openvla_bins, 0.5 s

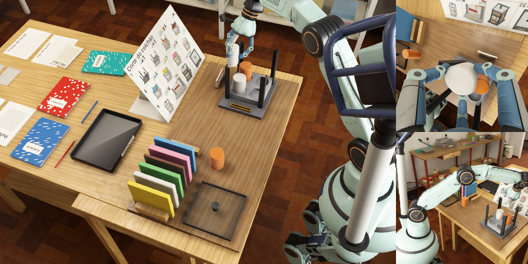R 136 -310 1500, -33 76 55, 51 -35 78, 49, tips 0 -32 146, 29 17 146, -27 17 146. Base. Camera 1257, -6 -59 -80

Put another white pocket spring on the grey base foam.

202 177 129 132 158 165 60 128 128 128 128 128 128 128 128 128 128 128 128
